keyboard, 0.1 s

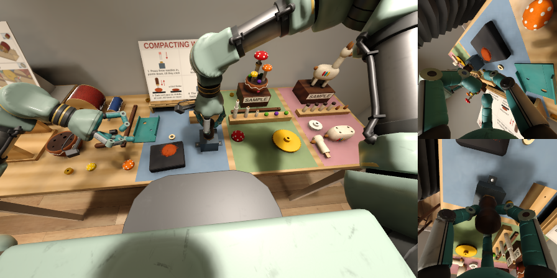R 0 385 324, 0 100 0, 14 0 99, 31, tips 0 -23 146, 21 13 146, -20 12 146. L -263 381 270, 74 67 3, -67 74 -2, 9, tips 0 0 147, 17 -10 108, -16 -10 108. Base. Head -5 55. Camera 503, 0 82 57, 100 0 0

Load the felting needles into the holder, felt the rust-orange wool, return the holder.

R> z3 thumb 0 -1 0 index 2 1 0 middle -2 1 0
